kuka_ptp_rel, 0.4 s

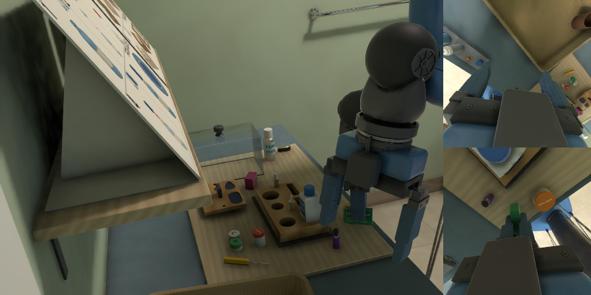R joints -14 -9 105 0 -96 67, 374 -142 870, 0 0 -100, -79 -61 0, 14. L joints -14 28 90 0 -106 26, 613 85 1054, 20 -5 -98, 20 -98 9, 94. Torso joints 796. Base. Camera 990 422 1412, -44 -80 -41, -84 53 -12

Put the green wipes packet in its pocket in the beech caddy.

R: PTP_REL {A1 14.75, A2 -5.20, A3 8.23, A4 0.18, A5 -3.27, A6 7.24}
R: GRIP(0.0)
L: PTP_REL {A1 0.12, A2 0.18, A3 -0.47, A4 0.08, A5 0.21, A6 -0.08}
